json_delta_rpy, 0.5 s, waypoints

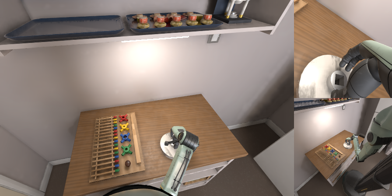R 496 -273 67, 0 0 -100, 97 -23 0, 62, tips 20 16 149, 31 97 150, 8 97 150, -13 48 80. Base. Head -11 43. Camera 112 -16 848, 72 -14 -68, -19 -98 0

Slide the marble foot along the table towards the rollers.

{"arm": {"position": {"x": -0.8, "y": -0.1, "z": -19.2}, "rotation": {"roll": 0.0, "pitch": 0.2, "yaw": -0.4}, "thumb": {"thumb_x": 0.2, "thumb_y": -0.6, "thumb_z": 0.2}, "index": {"index_x": 0.0, "index_y": -0.5, "index_z": 0.3}, "middle": {"middle_x": 0.0, "middle_y": -0.4, "middle_z": 0.1}, "ring": {"ring_x": -0.3, "ring_y": 0.0, "ring_z": 0.4}}}
